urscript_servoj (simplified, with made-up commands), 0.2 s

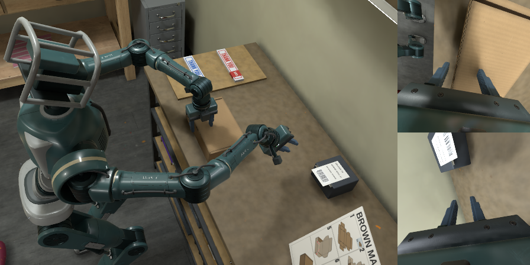R joints 94 27 -102 57 64 -43 -42, 765 -232 942, 77 -2 -63, -63 3 -77, 30. L joints 92 10 -89 76 88 -91 -25, 512 1 900, 6 1 -100, 100 -2 6, 66. Torso joints 311. Base. Camera 77 -887 2039, 28 58 -77, 92 -38 5
right: servoj([1.6435, 0.4790, -1.7772, 0.9968, 1.1087, -0.7465, -0.7276])
right: rq_move(186)
left: servoj([1.6047, 0.1806, -1.5496, 1.3267, 1.5400, -1.5855, -0.4433])
left: rq_move(102)
set_torso([0.311])
set_base([0.000, 0.000, 0.0000])

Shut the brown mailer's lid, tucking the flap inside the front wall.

right: servoj([1.6514, 0.4817, -1.7752, 1.0038, 1.1103, -0.7561, -0.7274])
left: servoj([1.6533, 0.1747, -1.5633, 1.3085, 1.6051, -1.6051, -0.4547])
left: rq_move(103)
set_torso([0.306])
set_base([0.000, 0.000, 0.0001])
